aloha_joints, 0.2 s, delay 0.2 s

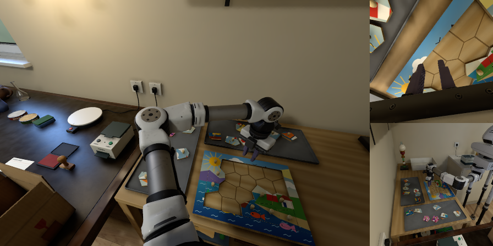R joints -33 98 87 107 81 91 -32, 686 -176 79, -1 0 -100, -67 -74 1, 27. Torso joints 557. Base. Camera 255 15 561, 77 14 -62, 18 -98 0
[-0.568, 1.715, 1.512, 1.865, 1.408, 1.586, -0.562, 0.25, 0.557, 0.000, 0.000, 0.000]

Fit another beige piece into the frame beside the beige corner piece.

[-0.490, 1.692, 1.557, 1.475, 1.455, 1.595, -0.176, 0.25, 0.557, 0.000, 0.000, 0.000]
